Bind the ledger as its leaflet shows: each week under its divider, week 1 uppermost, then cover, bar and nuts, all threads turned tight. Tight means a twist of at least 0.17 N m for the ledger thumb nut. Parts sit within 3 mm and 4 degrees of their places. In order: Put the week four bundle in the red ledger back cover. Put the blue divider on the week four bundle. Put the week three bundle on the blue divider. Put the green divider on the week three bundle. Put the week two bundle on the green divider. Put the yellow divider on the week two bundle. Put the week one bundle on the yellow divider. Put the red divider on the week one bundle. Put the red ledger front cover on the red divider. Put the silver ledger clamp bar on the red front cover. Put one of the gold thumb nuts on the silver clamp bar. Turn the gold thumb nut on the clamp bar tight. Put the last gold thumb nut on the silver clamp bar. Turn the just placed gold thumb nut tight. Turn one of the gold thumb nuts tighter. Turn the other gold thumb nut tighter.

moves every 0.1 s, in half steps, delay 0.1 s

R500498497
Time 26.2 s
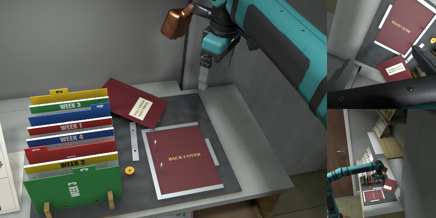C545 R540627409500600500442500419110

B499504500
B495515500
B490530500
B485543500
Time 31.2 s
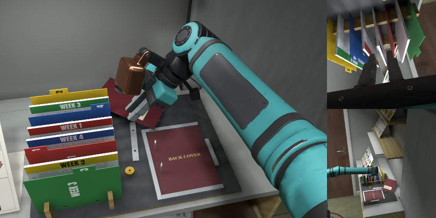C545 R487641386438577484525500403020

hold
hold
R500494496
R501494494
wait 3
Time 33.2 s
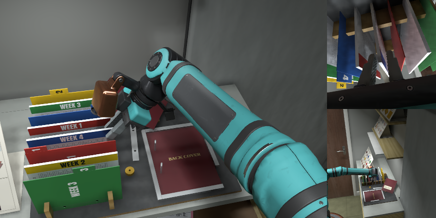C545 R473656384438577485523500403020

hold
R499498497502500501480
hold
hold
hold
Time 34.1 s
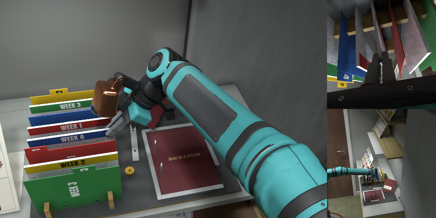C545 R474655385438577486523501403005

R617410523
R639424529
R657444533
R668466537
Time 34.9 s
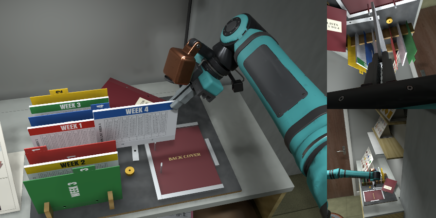C545 R517639394437576486522499402005

R587506467468560508500
R560508451464570511500
R540506442460574512500
R529502440459576511500
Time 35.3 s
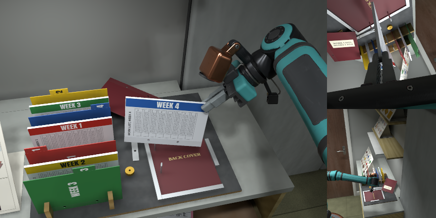C545 R534640392431572493495485401005

R519498439459576513500
R511496442458576515500
R508500449458572521500
R509510457455568530500
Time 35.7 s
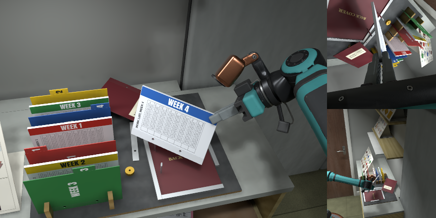C545 R538640383426567507458463418005

R515524468456560539500
R522538476456554551500
R524550480459548558500
R522556482461544564500
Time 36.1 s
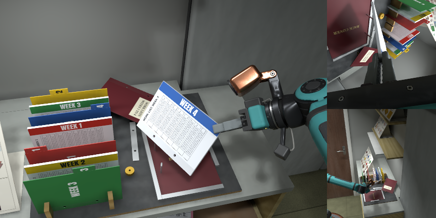C545 R540643378419556519443436448005

R514556479461542564500
R507554479462540564500
R501546476466538558500
R495538478470534551500
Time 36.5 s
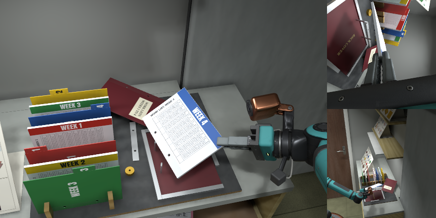C545 R542652375410532531461411477005

R494532481475528541500
R491532485481520532500
R493528489488514521500
R497518493494506513500
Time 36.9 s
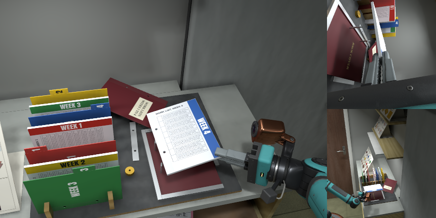C545 R541658372411514542482402496005

hold
hold
R500498497501500501500
R500496497
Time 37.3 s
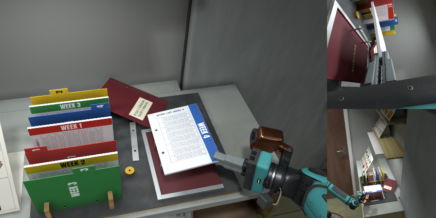C545 R541661372411511544487401500005

R500500497
R499524499503502503500
R497550500
R496560501
R499554501
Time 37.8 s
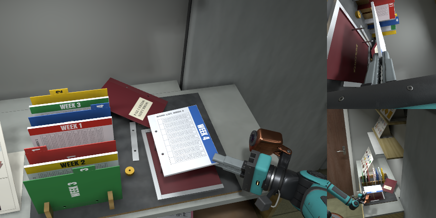C545 R541664372411510545488401499005

R499536499
R500526497
R500518497
R500516497
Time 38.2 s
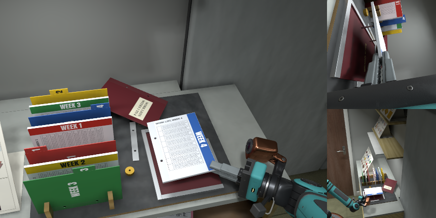C545 R540672372411510545488401499005

R501512499
R503510500
R501508499
R500506494
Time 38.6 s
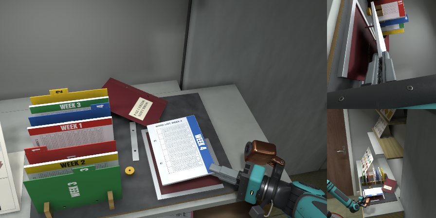C545 R540675372411510545488401499005

R500504494
R502502496
R501502499
R499504501
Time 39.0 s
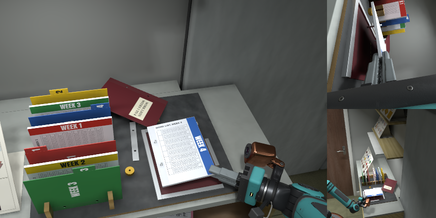C545 R540676372412510546488401499005

R497506500497502500500
R497506500492502500500
R500508497487502498500
R500506497487502498500
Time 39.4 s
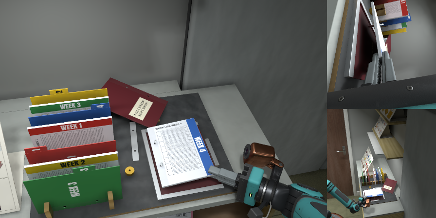C545 R540677372412511546488401501005

R500504497492502499500
hold
hold
hold
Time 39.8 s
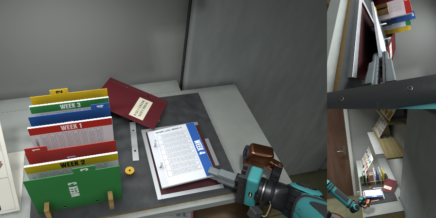C545 R540679372412515546487401507005

R501498497500500500534
hold
hold
hold
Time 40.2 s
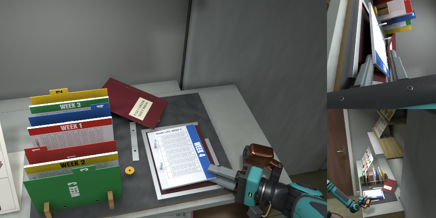C545 R540679372412515546487401507039

R503496496
R514496488
R531496481
R543498474
R548498474
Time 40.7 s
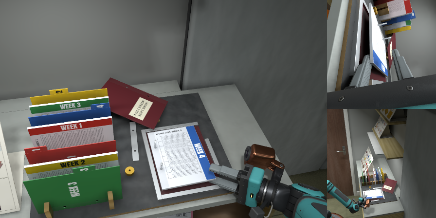C545 R542679371412515546487401507039

R537498479
hold
hold
hold
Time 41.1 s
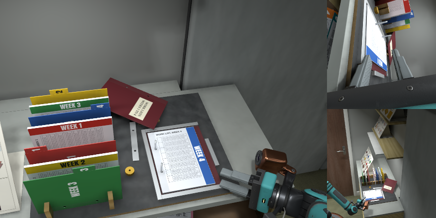C545 R548679368412515546487401507039

hold
R504470496502500499481
R506444495504496498500
R492424502512488492500
R473420512523478488500
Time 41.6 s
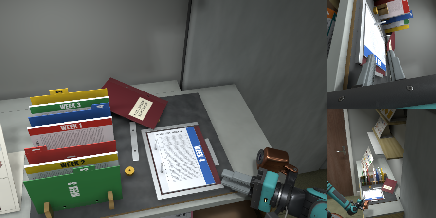C545 R549674368412515545486401506020

R448432526535468480500
R431442535542460477500
R424450540546456475500
R420454542549454475500
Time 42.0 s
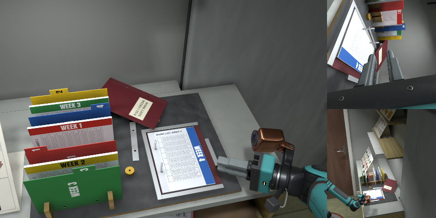C545 R542665371408517535478403489020

R420454544550452475500
R421456544551452475500
R421456543550452473500
R422458545549454474500
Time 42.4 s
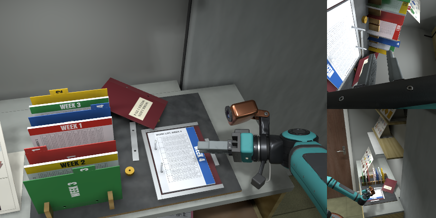C545 R530658378404525516471414458020

R423456544549454474500
R423458544549454473500
R424458545549452474500
R423458546549452475500
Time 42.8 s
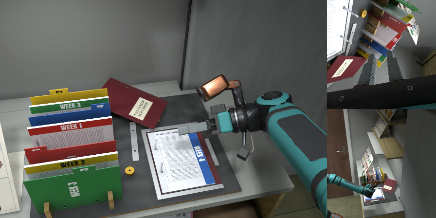C545 R517652386407537500474433430020

R424458547550452474500
R425458549549454475500
R425458548550454474500
R427458551549454474500
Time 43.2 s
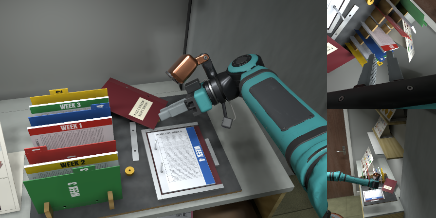C545 R505646393415552488487458410020

R427458551550454473500
R426460550547454474500
R422476543544458477500
R416498534538464481500
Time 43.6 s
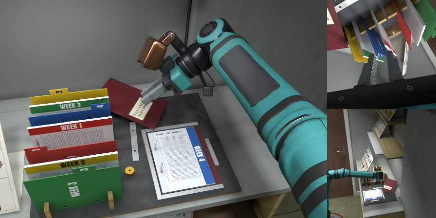C545 R494640402428567484507484402020

R415532516526476486500
R418558501516486493500
R426574489
R435574483
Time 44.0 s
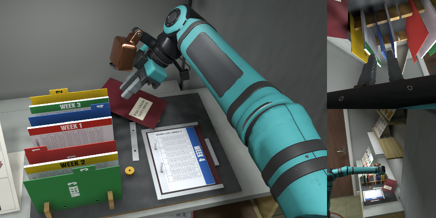C545 R479644406437577485523499403020

R444566483
R454554485
R469536490
hold
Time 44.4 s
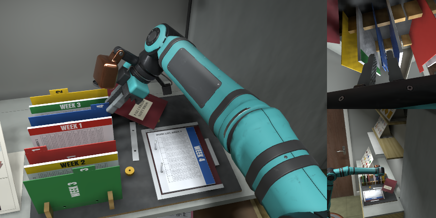C545 R471654404437577485523500403020

hold
R499498497
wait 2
R501496498500500500480
hold
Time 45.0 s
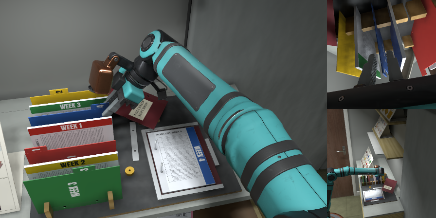C545 R469657403437576485523500403020

hold
hold
R512486499
R531466504
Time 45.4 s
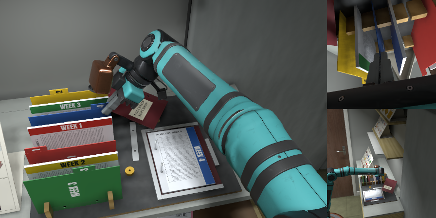C545 R469657404437576486523500403001

R559440510
R587416516
R613412522
R639424527
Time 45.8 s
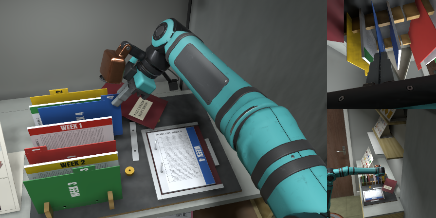C545 R478648406437576485523500403001

R659446532
R670464537
R674478533498504499500
R675486526496512500500
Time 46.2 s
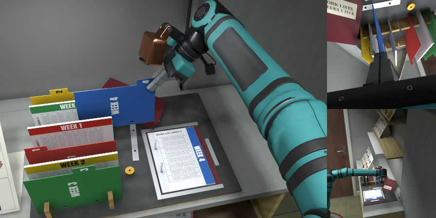C545 R502639411437576485523500403001

R658492502486526502500
R626498473478544505500
R592502445468560509500
R564504427463570510500
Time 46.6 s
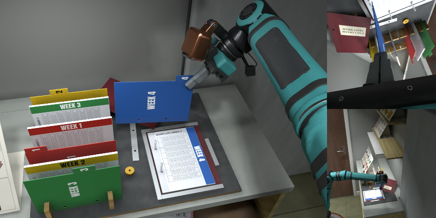C545 R526639412433574489508493401001

R547500417460574510500
R533498414460576511500
R525494414459576511500
R518490416458576515500
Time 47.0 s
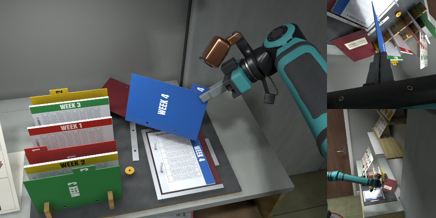C545 R533639400427569502470471409001

R517496421456572519500
R517506431455568528500
R523522440456560539500
R530538451458554550500
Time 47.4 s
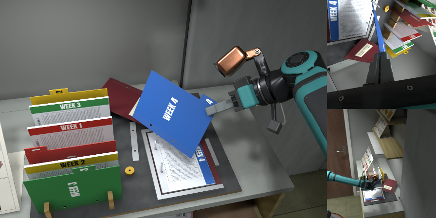C545 R536639388423562516444447437001

R531548454459548558500
R527556456461546563500
R521554455461544564500
R512552453464542563500
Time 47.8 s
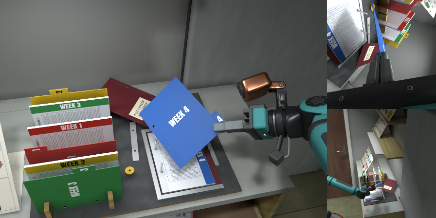C545 R540647381413541526452419467001

R505544456466538558500
R500536460470532551500
R495532466475526542500
R497532474483520532500
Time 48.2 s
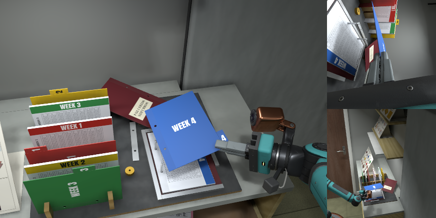C545 R541655374410517541478403493001

R496528482488514521500
hold
hold
hold
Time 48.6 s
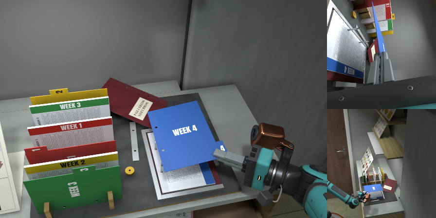C545 R540658372412511545487401499001

hold
R500520497501502501500
R500542500
R500560500500502503500
R500562500
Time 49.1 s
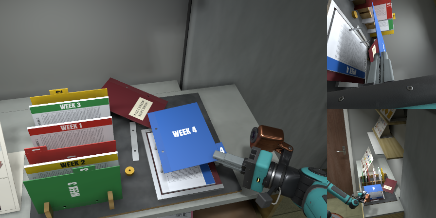C545 R540661372412511546488401499001

R500556500
R500546497
R500534497
R500524497
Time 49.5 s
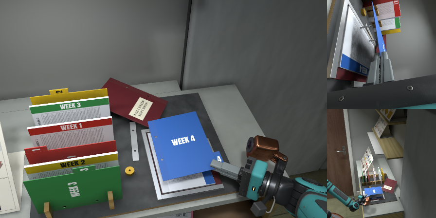C545 R540670372412510546489401499001

R500518497
R501516499
R501514499
R503512500
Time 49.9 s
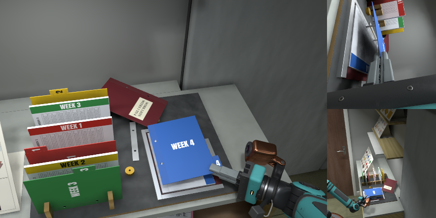C545 R540674372412510546489401499001

R500508497
R499506496
R500504494
R502504496
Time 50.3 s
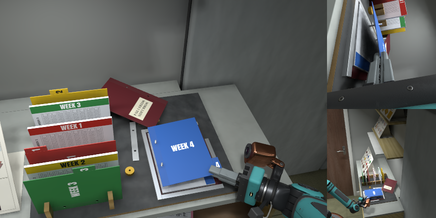C545 R540676372412510546489401499001

R501504499
R497504500
R497504500497500500500
R499504499493502498500
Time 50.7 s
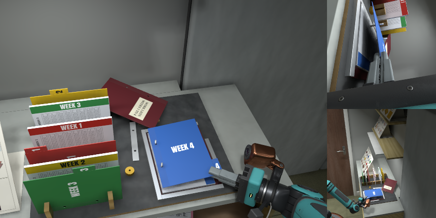C545 R540677372412510546489401500001

R500504497490502498500
R500504497489502496500
hold
hold
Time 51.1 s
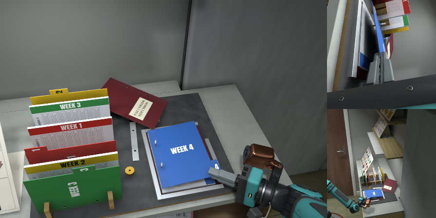C545 R540678372412513546487401504001

hold
hold
R501498497498500501537
hold
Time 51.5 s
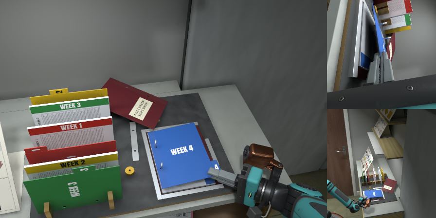C545 R540679372413515546487401506001

hold
hold
R503498496
R517498489
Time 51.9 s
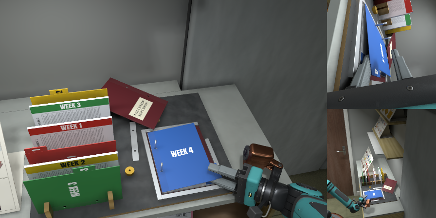C545 R540679372412515546487401507038

R531498481
R545498473
R547498474
R534498479
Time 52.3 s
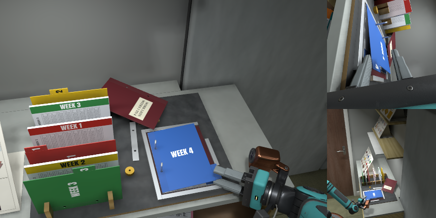C545 R545679370412515546487401507038

hold
hold
hold
hold
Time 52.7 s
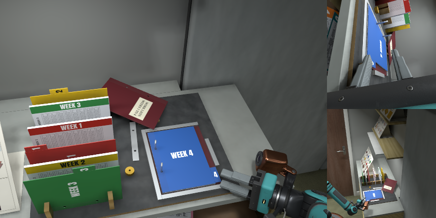C545 R548679368413515546487401507038

R506470494502500499482
R507442496504498498500
R493422504514488492500
R472420519524478486500
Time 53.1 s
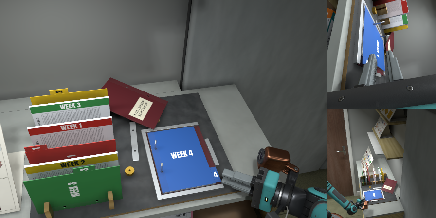C545 R549674368412515546486401506020

R447432535535466480500
R429442546542460476500
R420450551546456476500
R417452553549454474500
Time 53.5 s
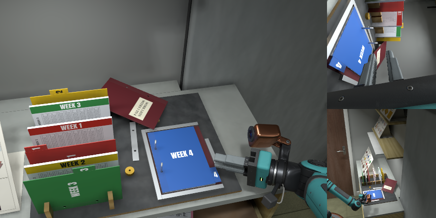C545 R541664373407518533476404485020

R417454554550454475500
R418456555549452473500
R419456555550452475500
R420456555549452474500
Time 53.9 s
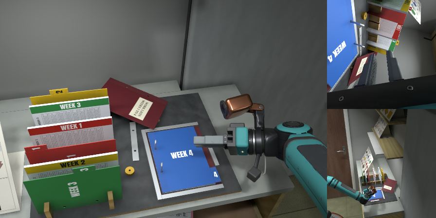C545 R526657383404527512471418450020

R420456555549454474500
R420458557549454474500
R421458556549454474500
R421458557550454473500
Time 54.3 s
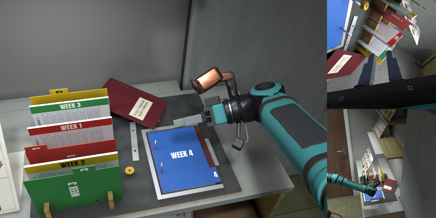C545 R515651391408538498475436427020

R423458558548454474500
R422458558549454473500
R424458561548454474500
R423458562549454473500
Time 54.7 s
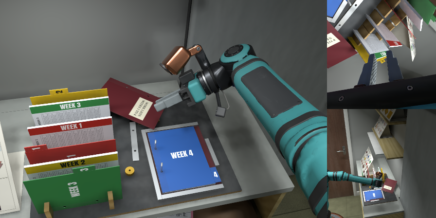C545 R502645401416554488489461409020

R425456563550454473500
R424460562549454475500
R419476554544458475500
R413498544538464479500
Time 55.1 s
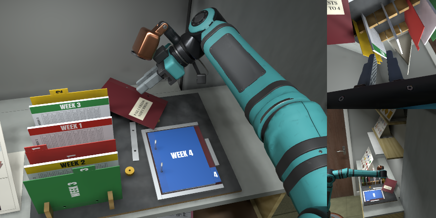C545 R490639411429569484509487401020

R413532523526476486500
R417558503516486493500
R426572489
R435574484
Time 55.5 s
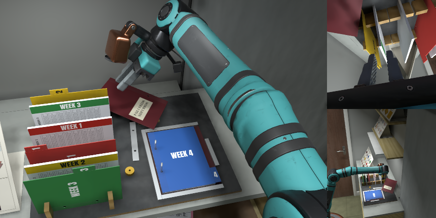C545 R477644415437577485522500403020

R446566484
R454554485
R469536490
hold
